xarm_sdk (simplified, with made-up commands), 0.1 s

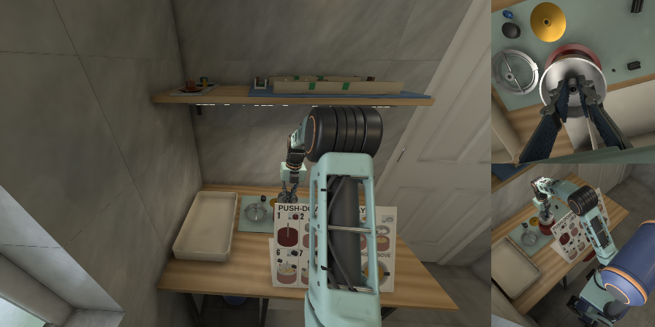R 558 -113 153, 1 -1 -100, -16 -99 1, 17. Base. Camera 10 128 687, 85 -7 -52, -8 -100 0
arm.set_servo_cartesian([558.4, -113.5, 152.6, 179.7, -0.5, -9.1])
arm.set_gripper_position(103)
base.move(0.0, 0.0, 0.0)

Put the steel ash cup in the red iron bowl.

arm.set_servo_cartesian([558.0, -113.5, 124.7, 179.7, -0.5, -9.1])
arm.set_gripper_position(56)
base.move(0.0, -0.1, 0.0)
